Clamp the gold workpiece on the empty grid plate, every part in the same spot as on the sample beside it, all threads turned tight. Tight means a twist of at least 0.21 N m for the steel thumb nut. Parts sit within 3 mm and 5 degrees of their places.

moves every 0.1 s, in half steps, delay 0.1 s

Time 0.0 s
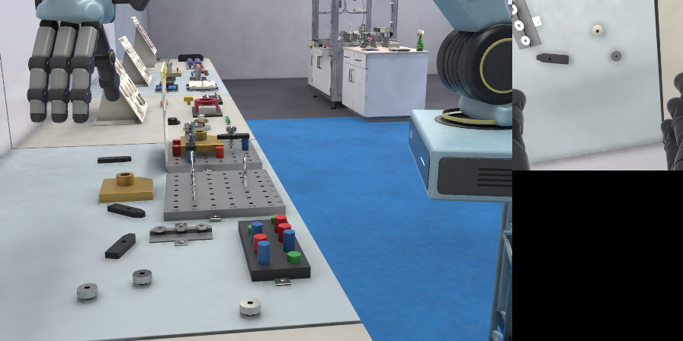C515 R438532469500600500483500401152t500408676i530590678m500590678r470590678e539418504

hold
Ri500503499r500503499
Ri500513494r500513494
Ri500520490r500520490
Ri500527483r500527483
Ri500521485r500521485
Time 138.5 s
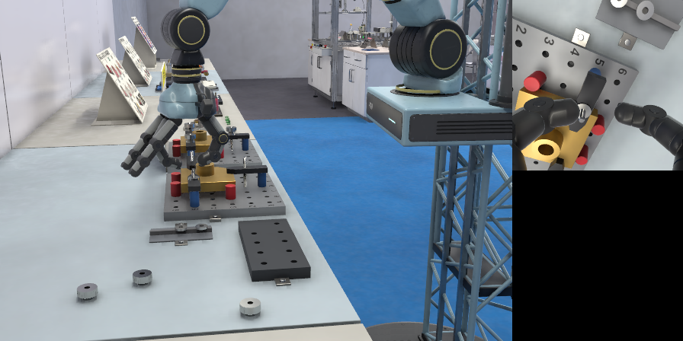C515 R466580548499600500414500449034t500470658i530625657m500527660r470624658e536423579

R494510432500420500500
R497516431499420502500
R497526434500422500500
R496534437500426500500
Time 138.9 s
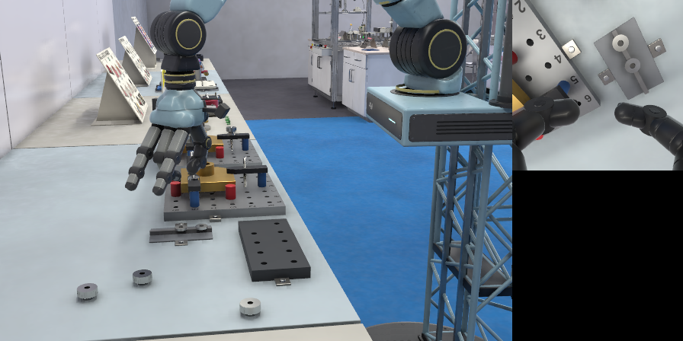C515 R465582533500600501460501408034t500470658i530624658m500527660r470625657e530428578

R496552446498438499500
R498562459498452499500
R499558475497472501500
R501544489499488502500
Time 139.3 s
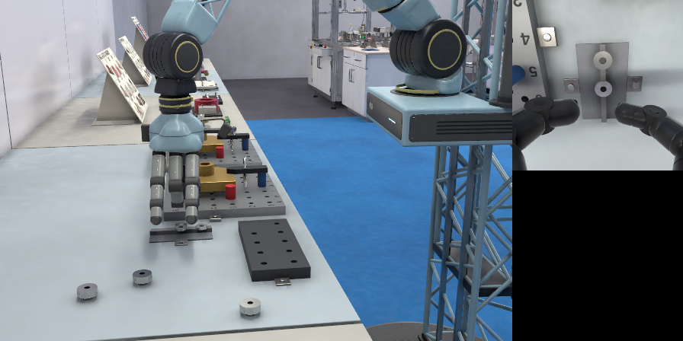C515 R464593521501600501507501400034t500470658i530624658m500527660r470625657e520437574

R501528498
R500518500
R499508502
hold
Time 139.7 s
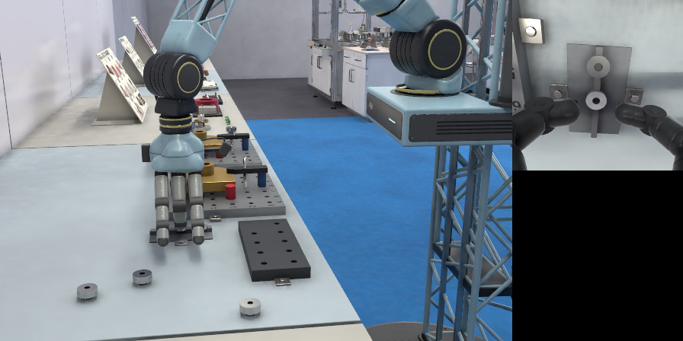C515 R464600520500600501512501401034t500470658i530624658m500527660r470625657e516442572

hold
hold
R502502501
R504508502498500499500
R502520501
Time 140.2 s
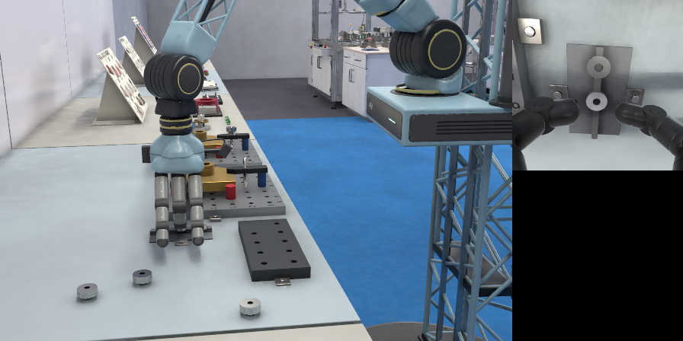C515 R464600520500600500512500401034t500470658i530624658m500527660r470625657e516442572

R502530501
R502526501
R500514500
hold
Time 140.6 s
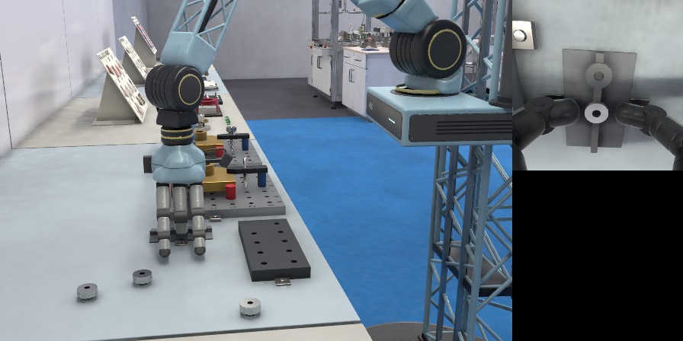C515 R464605520500600500512500401034t500470658i530624658m500527660r470625657e514445571

hold
Rt500503500m500497500
Rt500505500m500495500
hold
